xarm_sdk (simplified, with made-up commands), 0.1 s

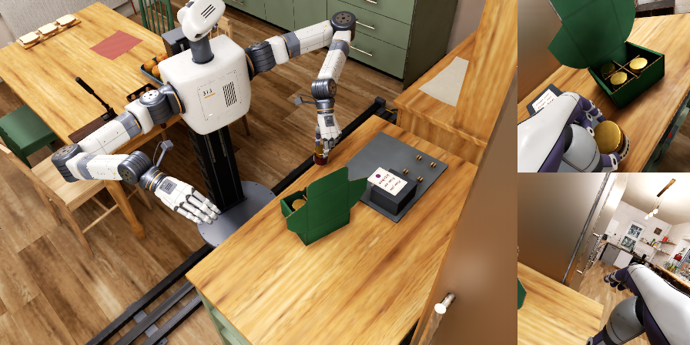R 589 -300 353, 42 37 -83, 84 19 51, 96, tips 15 -12 123, 21 106 124, 4 106 125, -13 107 122, -28 104 102. L 432 222 121, -6 -20 -98, -96 28 0, 32, tips 15 -14 124, 15 -79 126, 6 -44 67, -10 -40 59, -21 -40 54. Base. Camera 1327 -473 1288, -60 29 -74, 54 83 -12
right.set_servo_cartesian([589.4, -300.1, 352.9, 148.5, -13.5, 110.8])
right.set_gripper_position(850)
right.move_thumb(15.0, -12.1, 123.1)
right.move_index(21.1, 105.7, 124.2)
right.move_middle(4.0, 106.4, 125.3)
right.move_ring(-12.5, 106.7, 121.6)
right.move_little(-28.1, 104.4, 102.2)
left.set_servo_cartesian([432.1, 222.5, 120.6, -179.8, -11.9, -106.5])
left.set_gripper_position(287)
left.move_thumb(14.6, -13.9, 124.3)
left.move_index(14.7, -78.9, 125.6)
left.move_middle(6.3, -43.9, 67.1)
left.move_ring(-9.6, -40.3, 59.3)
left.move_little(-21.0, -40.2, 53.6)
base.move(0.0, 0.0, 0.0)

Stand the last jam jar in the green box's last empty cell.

right.set_servo_cartesian([590.0, -300.8, 352.2, 148.5, -13.5, 110.8])
right.move_thumb(14.9, -12.0, 123.1)
right.move_index(21.1, 105.6, 124.3)
right.move_ring(-12.6, 106.7, 121.6)
right.move_little(-28.1, 104.3, 102.2)
left.set_servo_cartesian([461.8, 192.2, 162.7, -179.8, -11.9, -98.1])
left.set_gripper_position(159)
left.move_thumb(15.9, -29.4, 122.3)
left.move_index(16.3, -63.3, 123.5)
left.move_middle(6.3, -43.8, 65.5)
left.move_ring(-9.7, -40.8, 57.5)
left.move_little(-20.8, -40.2, 52.5)
